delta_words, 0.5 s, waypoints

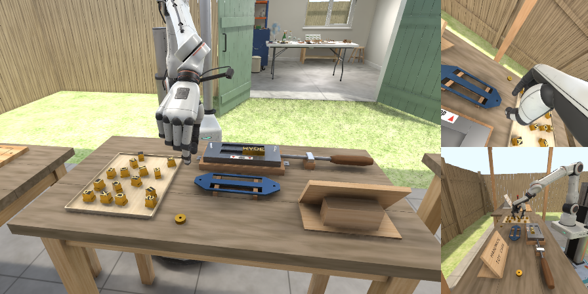R -86 345 607, 0 100 -5, -19 -5 -98, 22, tips 21 36 176, 22 97 178, 9 62 105, -14 57 94, -31 55 85. Base. Camera 1294, 0 47 88, 100 1 0

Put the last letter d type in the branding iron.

R left 175 down 18 near 100 cw 4t500500500i500500500m500500500r500500499l501500499 B500500500
